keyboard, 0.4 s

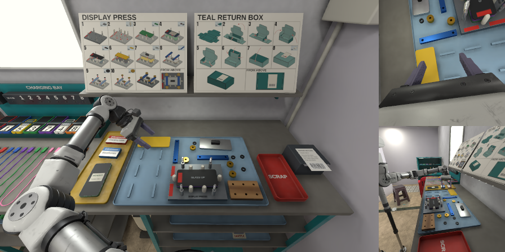R -179 469 503, 63 78 0, 0 -1 -100, 82. Base. Head 0 38. Camera 563, 0 62 79, 100 0 0

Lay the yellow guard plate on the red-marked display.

> a2 f21 w2
